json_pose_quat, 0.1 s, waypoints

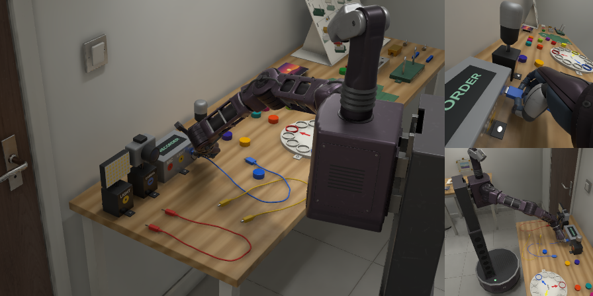R 540 -480 38, 45 -18 -88, -37 -93 0, 1, tips 12 28 90, 15 56 93, 4 27 74, -8 35 48, -18 32 46. Base. Camera -42 1154 1128, 25 -82 -52, -95 -30 2
{"arm": {"position": [0.540, -0.480, 0.038], "rotation": [0.046, 0.951, -0.182, 0.244], "gripper": 0.001, "thumb": [0.012, 0.028, 0.090], "index": [0.015, 0.056, 0.093], "middle": [0.004, 0.027, 0.074], "ring": [-0.008, 0.035, 0.048], "little": [-0.018, 0.032, 0.046]}, "base": [0.000, 0.000, 0.000]}

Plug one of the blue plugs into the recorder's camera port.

{"arm": {"position": [0.551, -0.481, 0.039], "rotation": [0.050, 0.949, -0.194, 0.246], "gripper": 0.000, "thumb": [0.018, 0.052, 0.072], "index": [0.022, 0.025, 0.067], "middle": [0.006, 0.028, 0.075], "ring": [-0.008, 0.035, 0.047]}, "base": [0.001, 0.001, 0.001]}
